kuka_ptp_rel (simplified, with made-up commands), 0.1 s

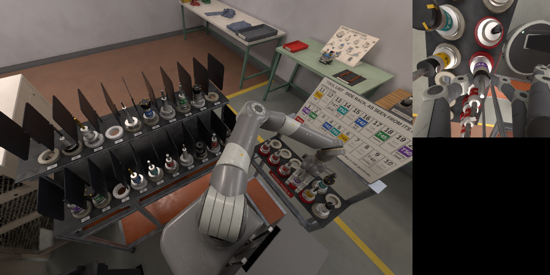R joints 56 88 -71 91 -67 -84 -31, -41 -582 960, 0 0 -100, 2 100 0, 27, tips 0 -26 175, 30 109 170, 0 24 178, -30 108 170. Torso joints 981. Base. Head -40 52. Camera -3 105 1843, 47 -40 -79, -64 -77 0

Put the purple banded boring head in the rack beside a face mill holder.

PTP_REL {A1 -0.27, A2 -1.64, A3 -0.83, A4 0.58, A5 -1.19, A6 -0.97, A7 0.50}
GRIP(12.1)
